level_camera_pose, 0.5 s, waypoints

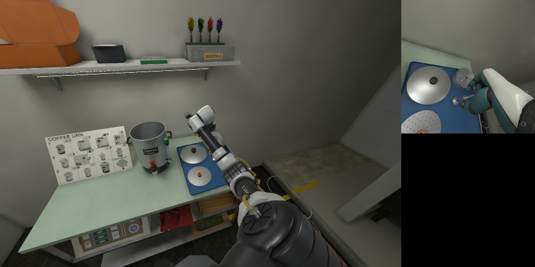R 38 491 675, 0 100 -1, 21 1 98, 13, tips 15 27 125, 15 66 125, 7 44 74, -10 41 66, -22 39 59. Base. Head -46 35. Camera 747, 1 58 82, 100 -1 0
R509623419500600499521501598013t500500500i500500500m500500500r500500500l500500500 B500500500 E500500

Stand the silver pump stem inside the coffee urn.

R528629427500600500522500598013t500501500 E501500
